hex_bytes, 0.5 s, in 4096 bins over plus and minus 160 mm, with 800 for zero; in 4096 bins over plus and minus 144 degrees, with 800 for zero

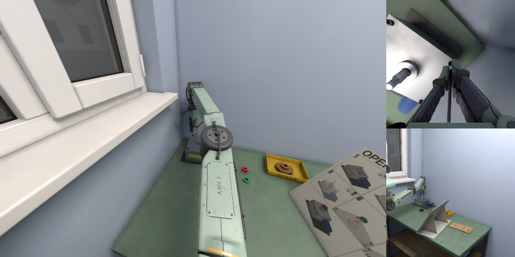R 4 416 678, -2 100 2, -40 -3 91, 3. Base. Camera 537, 0 51 86, 100 0 0

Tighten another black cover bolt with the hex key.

7FA7FD8117FF7FF82BFFF800800800
